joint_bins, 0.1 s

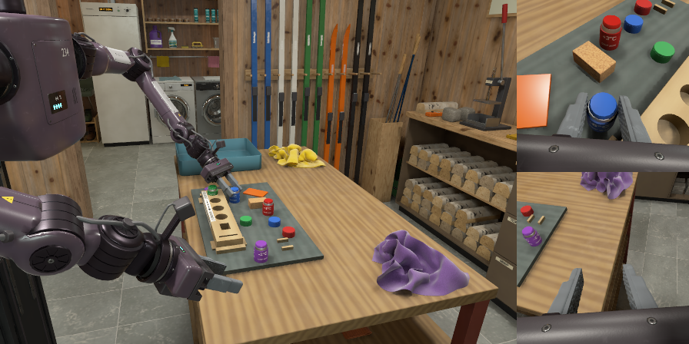R joints 7 94 -46 120 2 -3 -106, 485 -292 1034, 71 42 -57, 50 -86 0, 45. L joints 71 76 -125 94 12 13 -111, 496 330 915, 63 -50 -60, -62 -78 0, 35. Torso joints 858. Base. Camera 505 -786 1414, 6 93 -36, 100 -6 1

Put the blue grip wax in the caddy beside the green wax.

128 128 128 128 128 128 128 105 129 129 128 129 127 128 128 58 128 128 128 128
